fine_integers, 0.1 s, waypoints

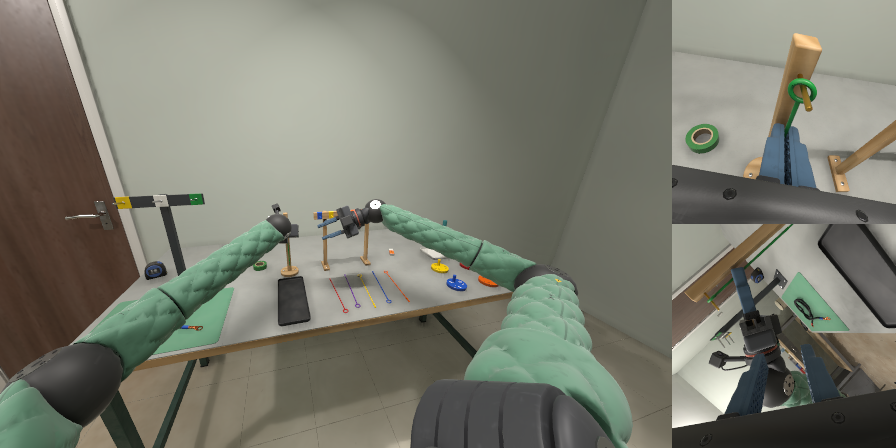R 661 -628 245, 64 69 -35, -55 9 -83, 36. L 839 -596 198, 63 -62 -46, -70 -72 0, 3. Camera 121 -81 544, 62 -71 -33, -75 -66 0
66100,-62780,24492,-15744,11138,-1743,3608,83924,-59594,19769,22219,-8970,13429,270

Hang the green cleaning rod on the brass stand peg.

66131,-62699,24428,-15831,11158,-1770,3608,83940,-59558,19770,22230,-8964,13426,2370
